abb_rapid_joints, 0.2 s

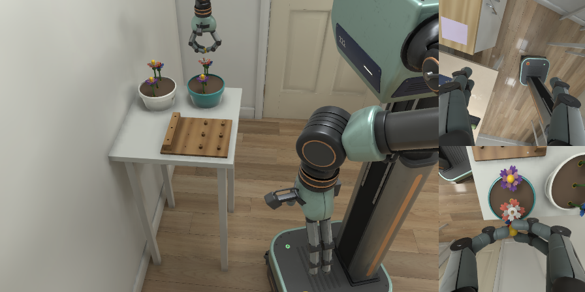R joints -4 71 96 70 -88 23, 412 -542 212, 0 -1 -100, 95 -31 0, 3, tips 0 -12 129, 12 8 130, -12 10 131. L joints -14 120 130 -76 61 -50, 371 360 337, 0 0 -100, 0 -100 0, 126, tips 0 75 145, 12 -74 147, -12 -74 147. Torso joints 844. Base. Camera 586 713 931, -12 -71 -69, -98 19 -2
T_ROB_R: MoveAbsJ [-3.7,70.9,95.6,70.2,-88.1,23.4], vmax, fine, tool0;
T_ROB_R: g_MoveTo 3.4;
T_ROB_R: Set_thumb [0.0,-11.9,129.4];
T_ROB_R: Set_index [11.5,7.5,130.4];
T_ROB_R: Set_middle [-11.5,9.6,130.6];
T_ROB_L: MoveAbsJ [-13.8,119.5,129.9,-75.8,60.6,-50.2], vmax, fine, tool0;
T_ROB_L: g_MoveTo 126.1;
T_ROB_L: Set_thumb [0.0,75.1,145.4];
T_ROB_L: Set_index [11.5,-74.1,146.5];
T_ROB_L: Set_middle [-11.5,-74.1,146.5];
Set_torso [844.4];
Set_base [0.0,0.0,0.0];

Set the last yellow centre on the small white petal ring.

T_ROB_R: MoveAbsJ [-2.1,68.1,96.4,67.6,-90.3,24.0], vmax, fine, tool0;
T_ROB_R: g_MoveTo 0.0;
T_ROB_R: Set_thumb [0.0,-9.9,128.4];
T_ROB_R: Set_index [11.5,6.6,129.9];
T_ROB_R: Set_middle [-11.5,7.4,129.5];
T_ROB_L: MoveAbsJ [-13.9,119.5,129.9,-75.7,60.6,-50.2], vmax, fine, tool0;
